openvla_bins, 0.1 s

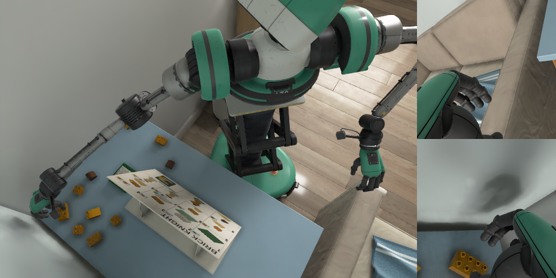R -573 266 1008, 4 47 88, -94 31 -12, 46, tips 15 16 124, 23 77 125, 6 77 125, -10 40 66, -21 39 60. L 539 148 990, 4 60 80, -9 -79 60, 46, tips 15 -17 124, 21 -77 125, 4 -78 125, -12 -78 122, -27 -80 109. Base. Camera 1782, -4 -46 -89

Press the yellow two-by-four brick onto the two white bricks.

128 128 128 128 128 128 122 128 128 128 128 128 128 128 128 128 128 128 128 128 128 128 128 128 128 128 128 128 122 128 128 128 128 128 128 128 128 128 128 128 128 128 128 128 128 128 128
